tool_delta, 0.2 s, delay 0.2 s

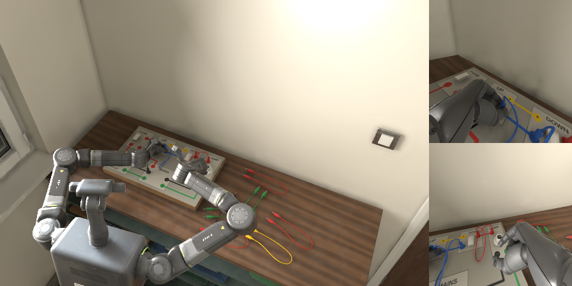R -75 1370 1119, -30 83 48, 86 1 51, 11, tips 15 28 124, 15 66 125, 7 44 75, -10 40 66, -22 39 60. L -221 1467 1308, 65 68 33, 43 3 -90, 0, tips 18 -38 124, 16 -59 125, 7 -45 63, -10 -43 56, -22 -42 51. Base. Camera 2364, 1 74 68, 100 -2 0

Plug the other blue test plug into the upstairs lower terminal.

R500501501500500500501t500499500i500500500m500500500r500500499l500500500 L491505510524498477500t500474488i505526487m500500500r500500500l501500500 B500500500
